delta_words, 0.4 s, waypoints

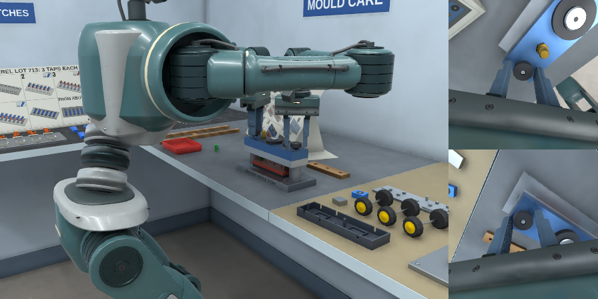R 183 275 1063, -1 100 -1, -98 0 21, 35. L 88 275 1213, -1 100 1, -50 0 -87, 34. Base. Camera 1178, 0 27 96, 100 2 0

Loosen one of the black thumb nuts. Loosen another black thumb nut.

R right 0 cw 53 L right 0 tipnear 1 cw 53 tipleft 1
